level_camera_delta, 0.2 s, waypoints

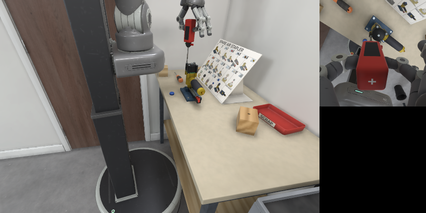R 156 121 900, 3 100 -2, 67 -3 -74, 35, tips 0 -32 157, 30 95 176, 0 25 159, -30 94 176. Base. Camera 1295, -1 54 84, 100 1 0

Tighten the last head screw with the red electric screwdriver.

R499507499499502500486t500527487i500500500m500459472r500500500 B501500500
